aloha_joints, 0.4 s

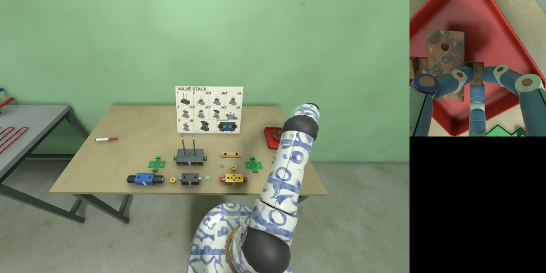R joints 25 60 -19 58 25 54 116, 623 -352 54, 21 -5 -98, -93 -30 -19, 9, tips 0 -13 147, 12 6 146, -10 5 145. Torso joints 569. Base. Head 0 48. Camera 19 151 732, 67 0 -74, 0 -100 0
[0.436, 1.050, -0.324, 1.007, 0.442, 0.938, 2.032, 0.06, 0.000, -0.013, 0.147, 0.012, 0.006, 0.146, -0.010, 0.005, 0.145, 0.569, 0.000, 0.000, 0.000, 0.001, 0.839]

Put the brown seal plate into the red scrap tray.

[0.439, 1.082, -0.313, 1.031, 0.459, 0.876, 2.021, 0.00, 0.001, 0.002, 0.139, -0.002, -0.006, 0.136, -0.001, -0.003, 0.139, 0.569, 0.000, 0.000, 0.000, 0.002, 0.839]
